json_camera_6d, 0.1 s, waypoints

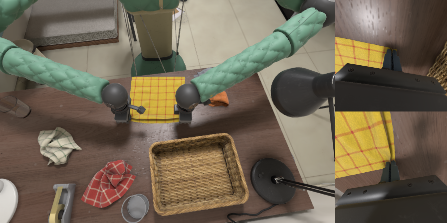R -180 28 780, 1 39 92, -3 92 -39, 2. L 73 29 776, 1 39 92, -3 92 -39, 2. Base. Camera 740, -1 -40 -92
{"right": {"position": [-0.180, 0.028, 0.780], "rotation": [1.000, 0.018, -0.023, -0.025, 0.919, -0.392], "gripper": 0.002}, "left": {"position": [0.073, 0.029, 0.776], "rotation": [1.000, 0.019, -0.021, -0.025, 0.920, -0.391], "gripper": 0.002}, "base": [0.000, 0.000, 0.000]}

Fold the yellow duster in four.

{"right": {"position": [-0.180, 0.033, 0.767], "rotation": [1.000, 0.006, -0.021, -0.014, 0.919, -0.393], "gripper": 0.000}, "left": {"position": [0.073, 0.035, 0.763], "rotation": [1.000, 0.020, -0.022, -0.027, 0.919, -0.393], "gripper": 0.001}, "base": [0.000, 0.000, 0.000]}
